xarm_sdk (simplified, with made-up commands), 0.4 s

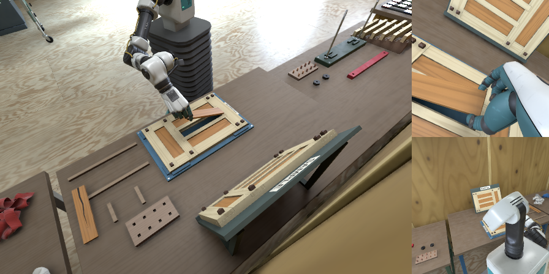R 532 -534 948, 5 18 -98, 97 -26 0, 28, tips 15 17 124, 15 75 125, 6 44 67, -10 41 59, -22 40 54. Base. Camera 1002 -924 1560, -42 45 -79, 77 63 -6
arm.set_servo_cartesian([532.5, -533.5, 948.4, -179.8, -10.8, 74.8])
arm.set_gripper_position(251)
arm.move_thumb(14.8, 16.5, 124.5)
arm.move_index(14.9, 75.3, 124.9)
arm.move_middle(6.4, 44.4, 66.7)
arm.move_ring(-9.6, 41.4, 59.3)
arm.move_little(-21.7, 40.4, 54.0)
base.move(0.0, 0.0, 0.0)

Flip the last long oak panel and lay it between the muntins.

arm.set_servo_cartesian([527.9, -550.2, 885.5, -179.9, -1.3, 74.9])
arm.set_gripper_position(119)
arm.move_thumb(15.8, 22.3, 123.3)
arm.move_index(15.4, 70.1, 124.2)
arm.move_middle(6.4, 44.4, 66.6)
arm.move_ring(-9.7, 40.8, 59.9)
arm.move_little(-21.3, 40.2, 54.5)
